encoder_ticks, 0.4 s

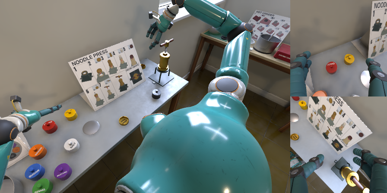R joints 89 95 -52 103 106 -80 71, 489 -347 337, 43 21 -88, 74 -63 22, 69, tips 0 -44 146, 12 42 147, -12 43 147. L joints 38 63 -12 117 -118 63 -73, 552 246 196, 71 -38 -60, -47 -88 0, 126, tips 0 75 145, 12 -74 147, -12 -74 147. Torso joints 476. Base. Camera -2 208 691, 46 -51 -73, -71 -71 5
3057,3132,1457,3218,3252,1137,2858,69,0,-44,146,12,42,147,-12,43,147,2482,2765,1911,3382,700,2764,1213,126,0,75,145,12,-74,147,-12,-74,147,476,0,0,2048

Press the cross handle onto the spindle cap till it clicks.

3015,3156,1463,3416,3152,1384,3279,70,0,-44,145,12,43,146,-12,42,146,2484,2766,1913,3384,701,2765,1214,126,0,75,145,12,-74,147,-12,-74,147,476,0,0,2048
